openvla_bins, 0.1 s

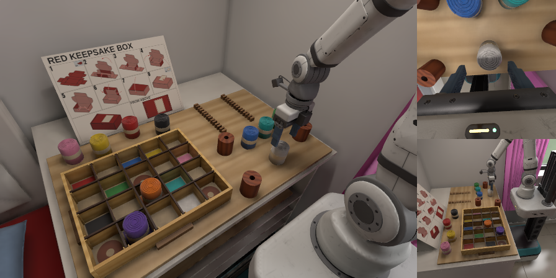R 234 -6 709, -6 74 67, 82 -35 46, 76. Base. Camera 593, 5 -73 -68

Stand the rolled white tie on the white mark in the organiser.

128 128 128 128 128 128 175 128 128 128
